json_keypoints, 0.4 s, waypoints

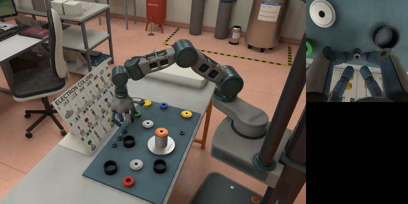R 567 290 79, 0 -1 -100, 38 93 0, 27, tips 0 -23 158, 23 0 158, 0 23 158, -23 0 158. Camera -106 949 890, 48 -64 -59, -80 -60 0
{"arm": {"points": [567.2, 290.5, 199.1, 558.4, 268.1, 79.2, 576.1, 311.7, 79.0], "thumb": [0.0, -23.3, 157.7], "index": [22.7, 0.0, 157.6], "middle": [0.0, 22.8, 157.6], "ring": [-22.8, 0.0, 157.7]}}

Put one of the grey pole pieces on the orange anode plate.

{"arm": {"points": [567.5, 289.8, 180.7, 558.7, 268.3, 60.6, 576.6, 312.0, 60.8], "thumb": [0.0, -22.9, 158.1], "index": [23.1, 0.0, 157.7], "middle": [0.0, 23.2, 157.8], "ring": [-22.7, 0.0, 157.8]}}
